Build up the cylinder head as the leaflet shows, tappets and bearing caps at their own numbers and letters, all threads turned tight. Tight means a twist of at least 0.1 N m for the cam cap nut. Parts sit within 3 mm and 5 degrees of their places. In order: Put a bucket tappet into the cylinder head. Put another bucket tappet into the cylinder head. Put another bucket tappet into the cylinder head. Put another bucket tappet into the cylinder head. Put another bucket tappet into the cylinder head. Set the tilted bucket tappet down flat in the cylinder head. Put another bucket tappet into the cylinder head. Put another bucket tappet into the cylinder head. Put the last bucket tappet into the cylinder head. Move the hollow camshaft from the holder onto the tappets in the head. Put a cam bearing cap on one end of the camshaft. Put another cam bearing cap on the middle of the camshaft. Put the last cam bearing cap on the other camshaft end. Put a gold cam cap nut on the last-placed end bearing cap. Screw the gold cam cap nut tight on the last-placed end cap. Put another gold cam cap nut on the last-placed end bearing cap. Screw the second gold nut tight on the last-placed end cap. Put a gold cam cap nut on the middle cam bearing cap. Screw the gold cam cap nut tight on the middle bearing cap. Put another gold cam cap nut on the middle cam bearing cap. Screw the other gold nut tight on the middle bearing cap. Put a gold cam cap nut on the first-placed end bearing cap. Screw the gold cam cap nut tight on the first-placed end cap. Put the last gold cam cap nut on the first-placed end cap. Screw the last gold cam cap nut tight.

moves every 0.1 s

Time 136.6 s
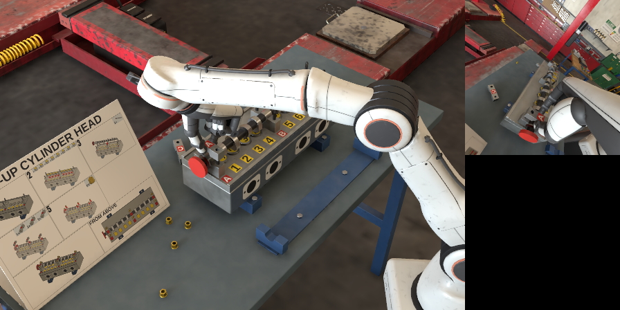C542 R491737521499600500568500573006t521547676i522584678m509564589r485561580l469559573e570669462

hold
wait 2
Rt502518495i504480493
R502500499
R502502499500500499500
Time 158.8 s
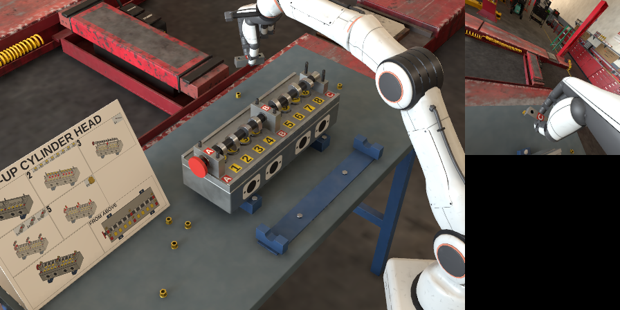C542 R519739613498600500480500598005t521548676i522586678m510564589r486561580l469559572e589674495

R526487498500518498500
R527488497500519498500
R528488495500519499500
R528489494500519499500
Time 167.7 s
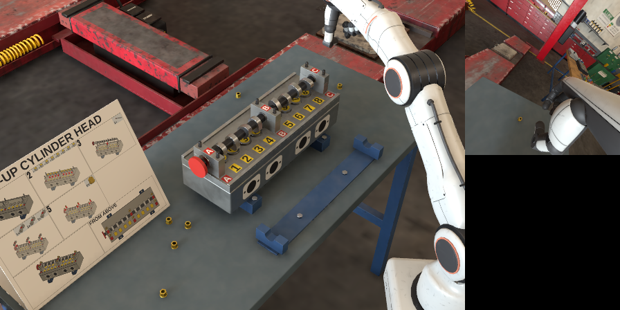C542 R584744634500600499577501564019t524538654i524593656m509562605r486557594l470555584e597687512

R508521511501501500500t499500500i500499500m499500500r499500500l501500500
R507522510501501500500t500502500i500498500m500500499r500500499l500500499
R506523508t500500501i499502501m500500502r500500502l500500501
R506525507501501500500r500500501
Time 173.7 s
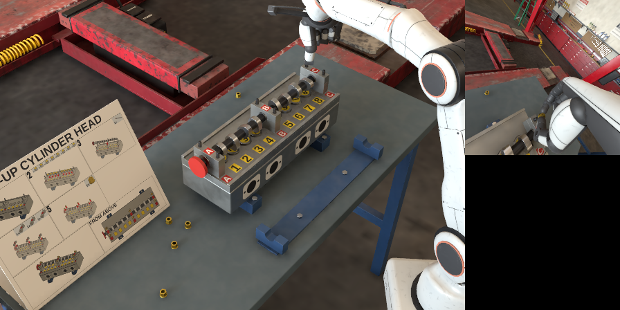C542 R557738605500600500520500598002t524549655i526580657m509564589r486560580l469559573e603661481

R499504498500500501500
hold
hold
R501499499
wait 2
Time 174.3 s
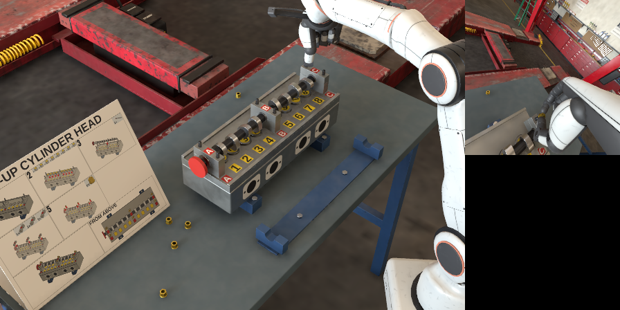C542 R557738605499600500520500598002t524549655i526580657m509564589r486560580l469559573e603661481

hold
R500500499
R498502499
R498503499
R499503499
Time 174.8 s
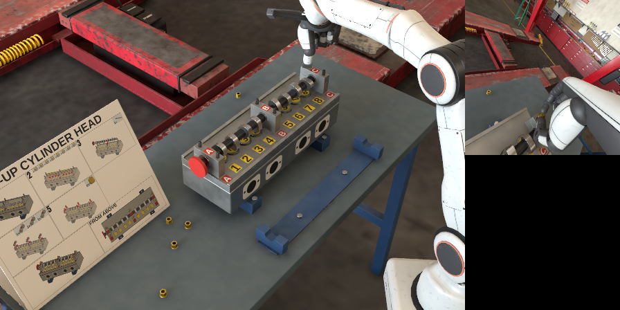C542 R556739605499600500520500598002t524549655i526580657m509564589r486560580l469559573e603661481

R500502499
R501503499
R501503498
R501504498
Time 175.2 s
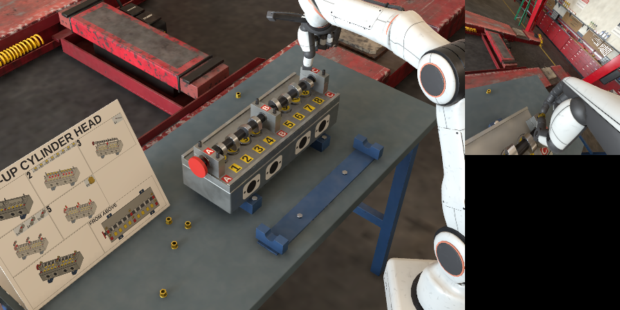C542 R556741605499600500520500598002t524549655i526580657m509564589r486560580l469559573e603661481

R500504499
R500505499
R500503499
hold
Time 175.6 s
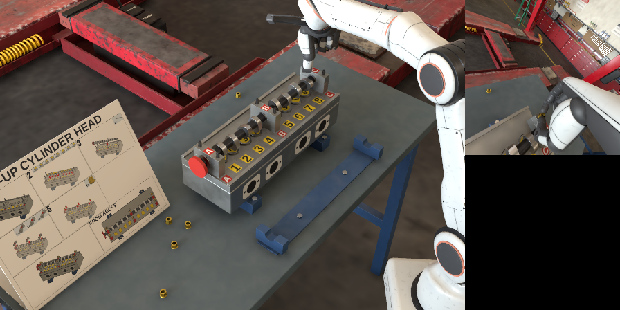C542 R556743605499600500520500598001t524549655i526580657m509564589r486560580l469559573e602661482

hold
Rt501503499i501498499m500500502r500499501l500500501
Rt500496500i500504500m500500503r500499503l500499502
Rt498495500i501505500m500499504r500499504l501499503
Rt494497500i505503500m500499504l501499503
Rt490502500i510498500m500500503r500500503
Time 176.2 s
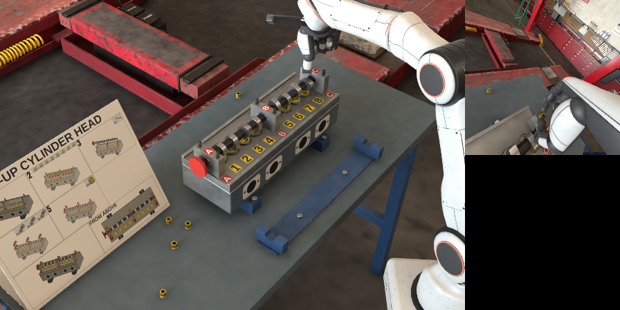C542 R556743605499600500520500598007t521545655i528584657m509563594r486559584l469558576e602661482

Rt489506500i511494500m500500502l500500502
Rt492506500i506494500m500500502r500500502
Rt499506499i501494499l501500502
Rt504507499i496493498m500500502r500500501
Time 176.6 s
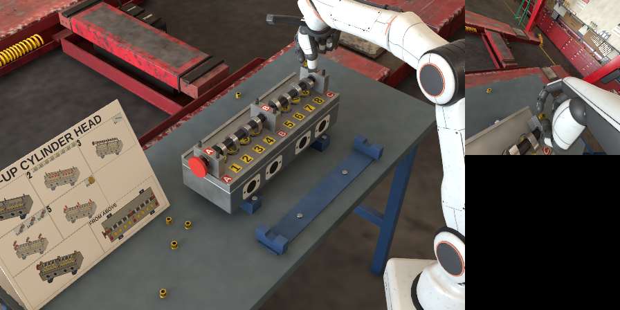C542 R556743605499600500520500598000t510552655i538577657m509563597r486559586l469558578e602661482

Rt507508498i495492497r500500501
Rt507505499i496495498
R500499499500501499500
R500500499t508505498i496495497m500500501r500499501l500500501
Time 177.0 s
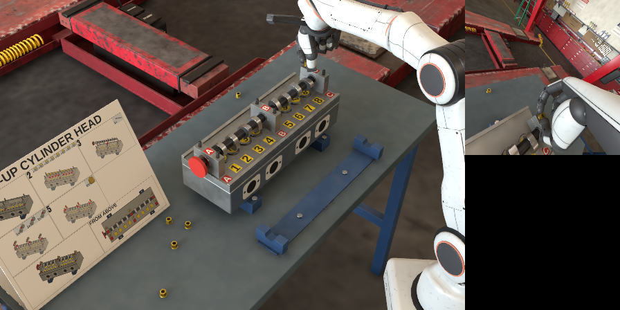C542 R556743605499600500520500598000t513553656i536575658m509563598r486559587l470558579e602661482

R500500499500500500500t508505497i495496496
Rt509505496i495496496r500500501
Rt509506496i495495496
Rt508506497i496495497
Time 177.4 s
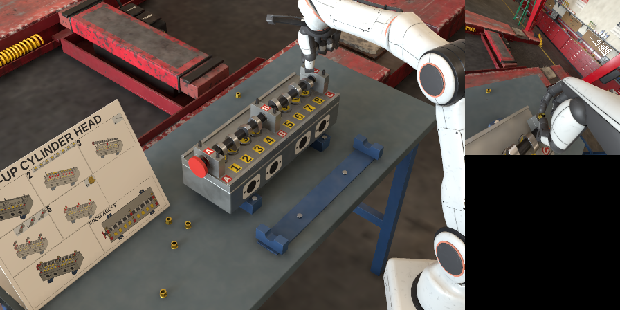C542 R557743605499600500521500598000t519550655i530578658m509563599r486558588l469558580e602661482

Rt508507497
Ri499494497
Rt503499499i499501499
Rt502496499i499505499
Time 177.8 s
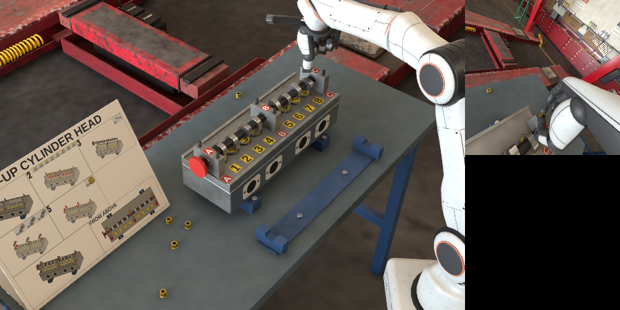C542 R556743605499600500521500598000t524549655i526580658m509563599r486558588l469558580e602661482

Rt501495500
Rt496497500i502503500
Rt490500500i508499500
Rt487504500i512496500
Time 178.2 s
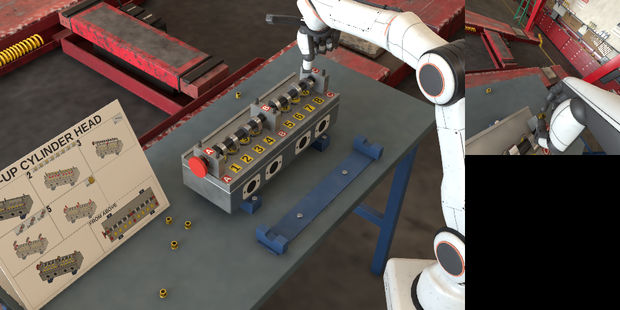C542 R556743605500600500521500598007t520545655i529584657m509563599r486558588l469558580e602661482

Rt489506500i510494500
Rt496507500i504494500
Rt502508499i497493499
Rt506509498i494492497
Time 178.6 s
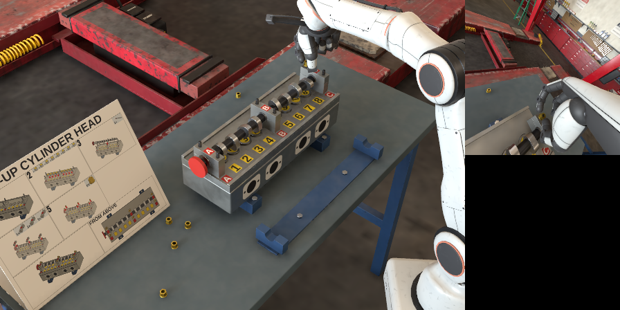C542 R556743605500600500521500598000t511553655i538576657m509563599r486558588l469558580e602661482

Rt507506498
Rt507505498
Rt507504498i496495497
Rt508505497i496496497
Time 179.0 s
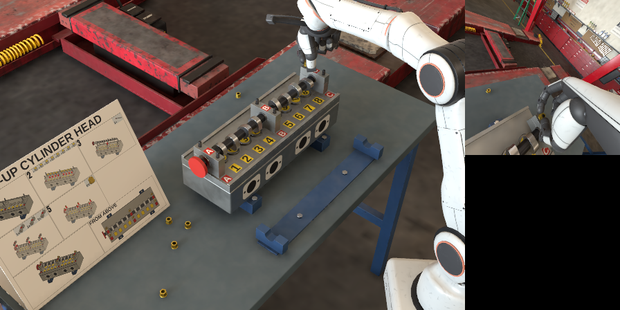C542 R556743606499600500521500598000t514553656i535576658m509563599r486558588l469558580e602661482

Rt508505497i495496497
Rt508505496i495495496
Rt508505497i496496497
Rt508506497i497495497
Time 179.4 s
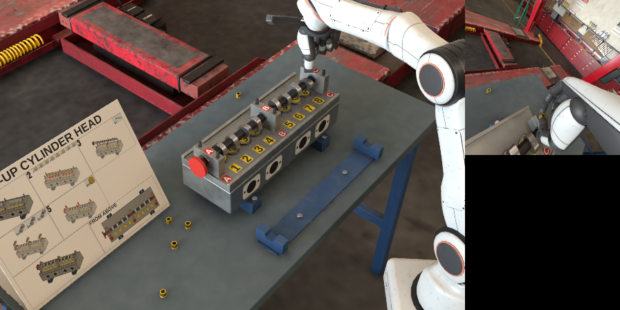C542 R556743605499600500521500598000t519551655i529578657m509563599r486558588l469558580e602661482

Rt508507497
Rt504499500i499501500
Rt502497500i499504500
Rt501495499i499505499
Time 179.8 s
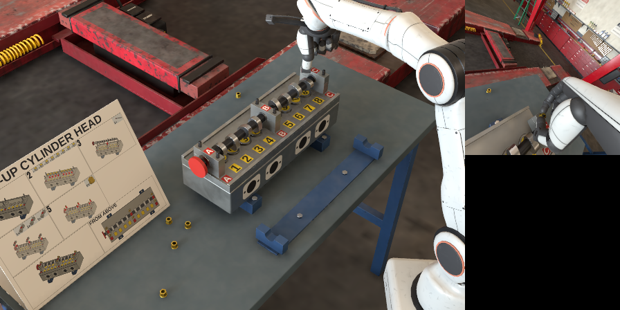C542 R556743605499600500521500598003t525548656i526581658m509563599r486558588l469558580e602661482

Rt498496499i501504499
Rt493499500i506501500
Rt488503500i511497500
Rt487506500i511494500
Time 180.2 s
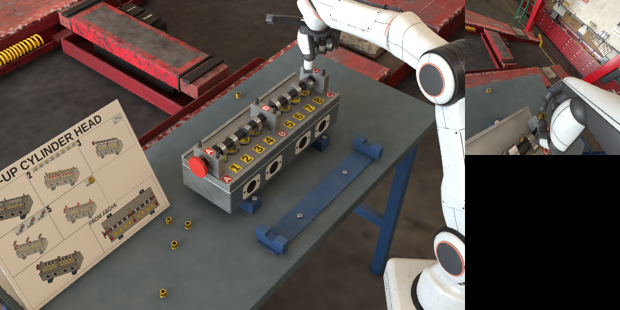C542 R556743606500600500521500598007t520545655i530584657m509563599r486558588l469558580e602661482

Rt493507500i506494500
Rt500507499i500493499
Rt505508499i495492498
Rt506508498i494492497
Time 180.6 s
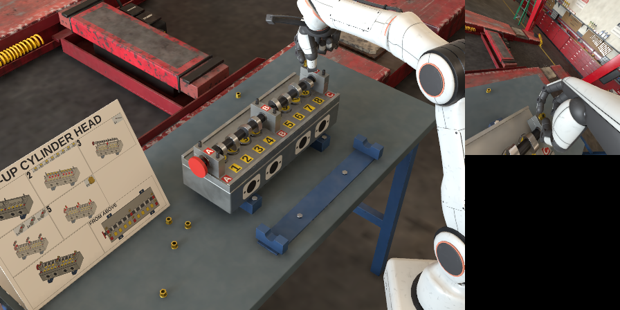C542 R556743605500600500521500598000t512554655i537574656m509563599r486558588l469558580e602661482

R500499499t507505499i496496498
Rt508505498
Rt508505497i496496496
Rt509505497
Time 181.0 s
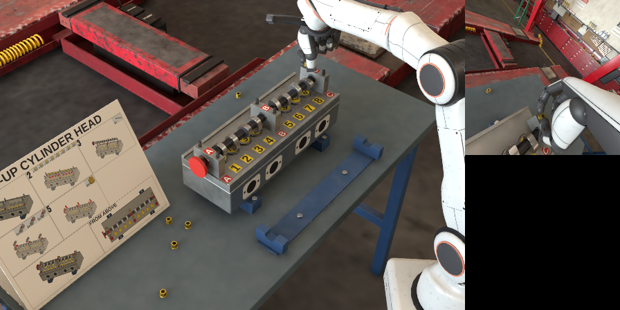C542 R556743605500600500521500598000t514552656i534577658m509563599r486558588l469558580e602661482

Rt509505496i495495496
Rt508506496i495495496
Rt508506496i496494496
Rt507507497
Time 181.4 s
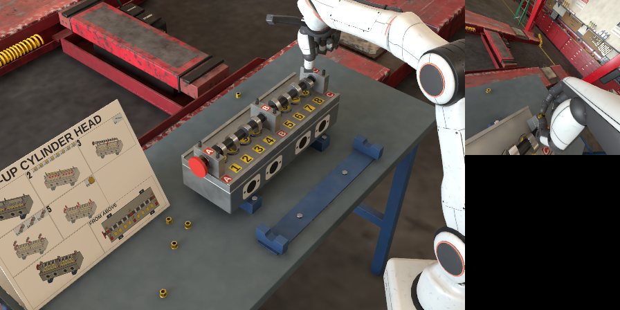C542 R557743605499600500521500598000t521550655i527580658m509563599r486558588l469558580e602661482

Rt506507497i499493497
Rt503498500i499502500
Rt502495500i499505500
Rt500495500
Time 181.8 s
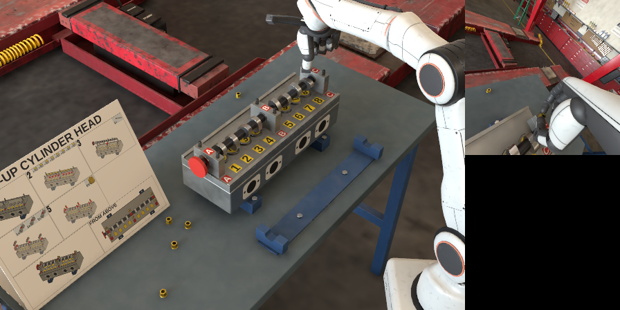C542 R556743605500600500521500598002t525548655i526581658m509563599r486558588l469558580e602661482

Rt495498500i504502500
Rt489502500i509498500
Rt487505500i512495500
Rt490507499i508494499
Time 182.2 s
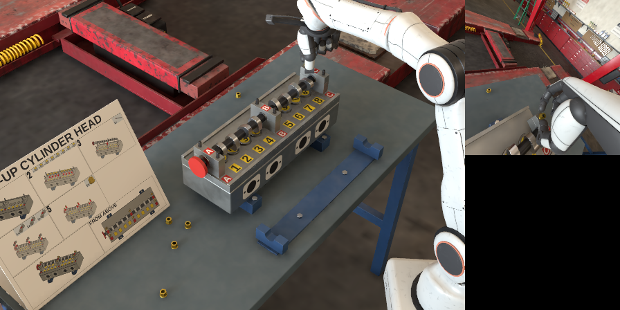C542 R556743605500600500521500598004t514547655i535582658m509563599r486558588l469558580e602661482

Rt497507499i502494499
Rt504507499i497493498
Rt507508498i495492497
Rt507505499
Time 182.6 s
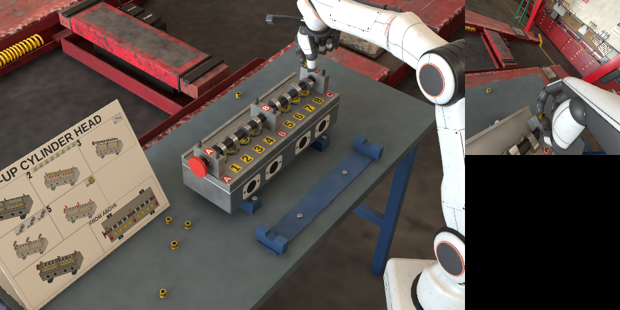C542 R556743605500600500521500598000t512554655i536575657m509563599r486558588l469558580e602661482

hold
Rt508505498i496495497
Rt508505497i495496496
Rt509505496i495496496
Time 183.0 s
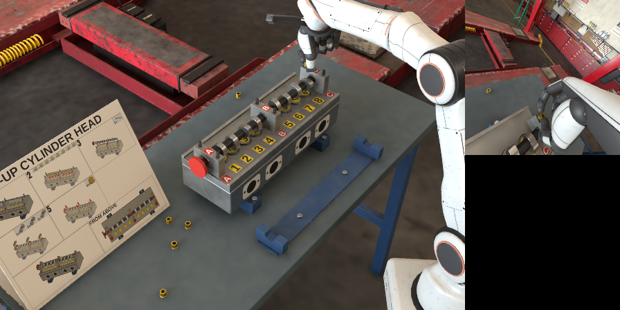C542 R556743605499600500521500598000t515552656i534577658m509563599r486558588l469558580e602661482

Rt509505496i495495496
Rt509506496i495494496
Rt508507497
Rt507507497i499493497
